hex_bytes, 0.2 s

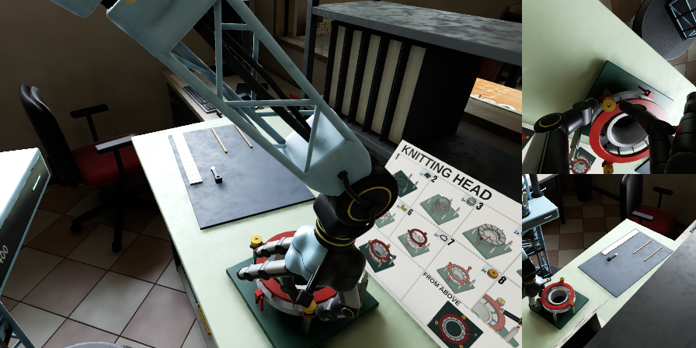R 88 514 346, -10 99 6, -85 -12 52, 34, tips 0 -30 175, 30 125 157, 0 28 178, -30 124 157. Base. Camera 632, 0 57 82, 100 0 0

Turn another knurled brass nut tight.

800800800800800800D3680082B8048008008008007E6800800800800800800800
